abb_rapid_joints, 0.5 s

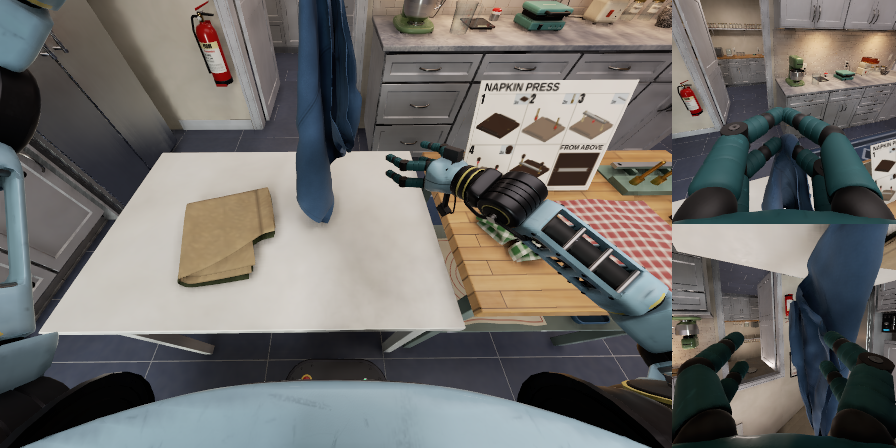R joints 16 61 -22 130 -140 36 117, 543 -166 269, 82 49 -30, -51 86 2, 83, tips 19 -50 131, 19 50 131, -19 50 131, -19 -50 131. L joints 117 21 -76 75 -126 60 -41, 660 29 637, 95 -25 -19, -26 -97 0, 0, tips 19 4 131, 19 -6 132, -19 -9 130, -19 4 131. Torso joints 690. Base. Head 0 54. Camera 127 -1 600, 58 0 -81, 0 -100 0
T_ROB_R: MoveAbsJ [16.3,60.6,-22.0,129.7,-140.0,35.6,117.4], vmax, fine, tool0;
T_ROB_R: g_MoveTo 82.8;
T_ROB_R: Set_thumb [18.6,-49.5,131.1];
T_ROB_R: Set_index [18.6,49.5,130.9];
T_ROB_R: Set_middle [-18.6,49.5,130.9];
T_ROB_R: Set_ring [-18.6,-49.6,130.8];
T_ROB_L: MoveAbsJ [117.3,20.9,-75.9,75.1,-126.0,60.5,-41.2], vmax, fine, tool0;
T_ROB_L: g_MoveTo 0.0;
T_ROB_L: Set_thumb [18.6,3.5,130.6];
T_ROB_L: Set_index [18.6,-5.7,131.9];
T_ROB_L: Set_middle [-18.6,-9.2,129.6];
T_ROB_L: Set_ring [-18.6,3.8,131.2];
Set_torso [690.4];
Set_base [0.0,0.0,0.0];
Set_head [0.0,54.4];

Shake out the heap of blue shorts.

T_ROB_R: MoveAbsJ [16.2,53.2,-26.9,127.2,-146.4,27.6,113.2], vmax, fine, tool0;
T_ROB_R: g_MoveTo 80.7;
T_ROB_R: Set_thumb [18.6,-48.8,131.2];
T_ROB_R: Set_index [18.6,48.5,131.0];
T_ROB_R: Set_middle [-18.6,48.5,131.0];
T_ROB_R: Set_ring [-18.6,-48.5,130.9];
T_ROB_L: MoveAbsJ [116.3,18.7,-76.7,70.2,-127.2,57.4,-42.4], vmax, fine, tool0;
T_ROB_L: Set_thumb [18.6,-21.3,114.4];
T_ROB_L: Set_index [18.6,32.1,102.0];
T_ROB_L: Set_middle [-18.6,24.0,106.5];
T_ROB_L: Set_ring [-18.6,-31.6,102.8];
Set_base [-0.1,0.0,0.0];
Set_head [-0.1,54.3];
